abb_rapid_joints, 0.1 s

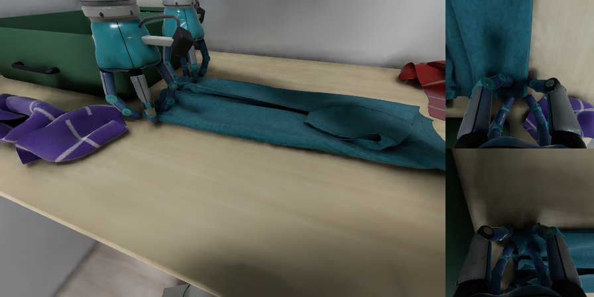R joints 97 3 -101 33 -65 75 27, 564 13 816, 0 0 -100, -95 -31 0, 35, tips 0 -24 123, 23 0 123, 0 25 123, -24 0 123. L joints 85 37 -84 101 -95 78 -79, 424 82 815, 1 -1 -100, -95 -32 0, 31, tips 0 22 124, 25 0 123, 0 -23 124, -23 0 124. Torso joints 373. Base. Head -8 45. Camera 158 -12 966, 70 -10 -71, -14 -99 0
T_ROB_R: MoveAbsJ [97.2,3.0,-101.2,32.5,-65.4,74.5,26.6], vmax, fine, tool0;
T_ROB_R: g_MoveTo 34.9;
T_ROB_R: Set_thumb [0.0,-23.6,123.0];
T_ROB_R: Set_index [23.4,0.0,123.5];
T_ROB_R: Set_middle [0.0,24.7,123.2];
T_ROB_R: Set_ring [-23.7,0.0,123.4];
T_ROB_L: MoveAbsJ [84.8,36.7,-83.5,101.5,-94.7,77.7,-79.2], vmax, fine, tool0;
T_ROB_L: g_MoveTo 31.3;
T_ROB_L: Set_thumb [0.0,22.2,123.5];
T_ROB_L: Set_index [24.7,0.0,122.7];
T_ROB_L: Set_middle [0.0,-22.6,123.6];
T_ROB_L: Set_ring [-22.7,0.0,123.5];
Set_torso [372.9];
Set_base [0.0,0.0,0.0];
Set_head [-8.1,45.0];

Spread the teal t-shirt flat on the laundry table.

T_ROB_R: MoveAbsJ [97.2,3.2,-101.3,33.1,-65.5,74.1,27.0], vmax, fine, tool0;
T_ROB_R: g_MoveTo 25.8;
T_ROB_R: Set_thumb [0.0,-18.6,123.0];
T_ROB_R: Set_index [17.4,0.0,123.5];
T_ROB_R: Set_middle [0.0,19.6,123.3];
T_ROB_R: Set_ring [-19.1,0.0,123.4];
T_ROB_L: MoveAbsJ [84.8,36.2,-83.7,101.0,-94.6,77.9,-79.3], vmax, fine, tool0;
T_ROB_L: g_MoveTo 20.6;
T_ROB_L: Set_thumb [0.0,16.2,123.5];
T_ROB_L: Set_index [21.5,0.0,123.6];
T_ROB_L: Set_middle [0.0,-16.6,123.6];
T_ROB_L: Set_ring [-16.7,0.0,123.5];
